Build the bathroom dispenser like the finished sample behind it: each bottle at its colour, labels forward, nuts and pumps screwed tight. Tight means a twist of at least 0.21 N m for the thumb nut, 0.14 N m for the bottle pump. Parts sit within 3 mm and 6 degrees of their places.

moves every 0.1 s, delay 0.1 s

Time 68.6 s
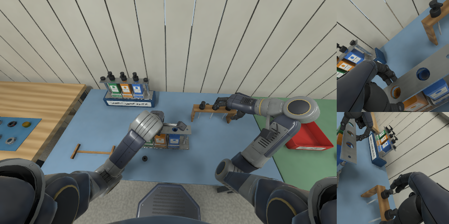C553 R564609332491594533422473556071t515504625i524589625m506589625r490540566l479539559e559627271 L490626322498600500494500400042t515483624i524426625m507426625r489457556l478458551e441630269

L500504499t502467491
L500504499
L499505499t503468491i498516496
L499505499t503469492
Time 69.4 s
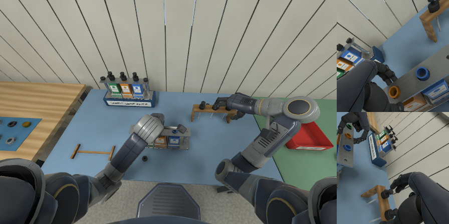C553 R564609332491594533422473556071t515504625i524589625m506589625r490540566l479539559e559627271 L490631322498600500494500400042t514483624i524426625m506426625r489457556l478458551e441631264

L500504499
L500504499
L499505499
L499504498
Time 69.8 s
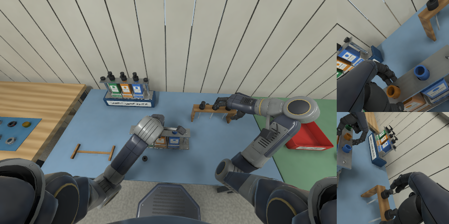C553 R564609332491594533422473556071t515504625i524589625m506589625r490540566l479539559e559627271 L490633322498600500493499400042t515483624i524426626m506426625r489457556l478458551e441632261

hold
L500500499
hold
hold
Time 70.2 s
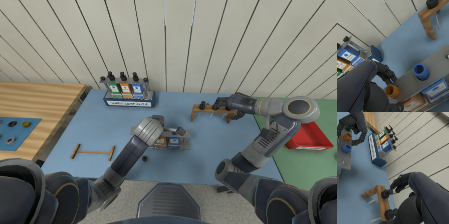C553 R564609332491594533422473556071t515504625i524589625m506589625r490540566l479539559e559627271 L490634322498600500493500400042t515483624i524426626m506426625r489457556l478458551e441632259

R499496500500505500500t500504500i500495500m500495500e503501498 L500501499t502482496i499510498m500509497
R499492501499510499500e505501497 Lt500497500i500502500m500502500
R500491504499514499500t500504500e502500498 Lt500501500i500499500m500499500
R500491509500517500500t500504500i500498500 Lt500502500i500497500m500497500
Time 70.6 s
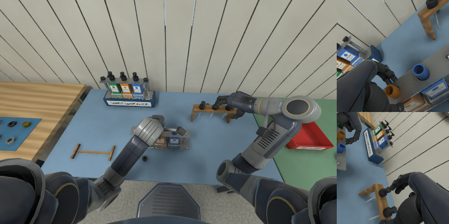C553 R564607333497594533430474566062t515507625i524585625m506585625r490540566l479539559e560627270 L490634322498600500493500400045t514485624i524425626m506425626r489457556l478458551e441632259

R500494514500517501500t501512499i499494500m500494499r500501498l500500498 L499501498t500503500i500496500m500496500
R500497519500517502500t500502500i500498500m500498500r500500501l500499500 L499498499t500505500i500494500m500494500r500501501l500501501
R501500525500518503500t500498500i500501500m500501500r500500501 L500486499t501513500i500485500m500485500r500502504
R503502529501518504500l500500501 L498472500501500500500t501510500i500488500m500489500r500501503l500501503
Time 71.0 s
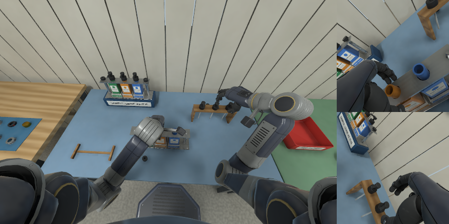C553 R565605342503595532451473583055t515512624i523582625m506582625r490540566l478539559e558627271 L490632322498600500493499400059t515491624i524417626m506417626r490458557l478459552e441632262

R503505533502517505500 L489465502504502499500t500505500i500493500r500501507l501502506
R503507536502516506500 L478466503508506498500e491498507
R503507537502517506500 L469473504512508498500t500499500i500501500l500500503
R503507538503517506500 L464480505514509497500r500500502l501500502
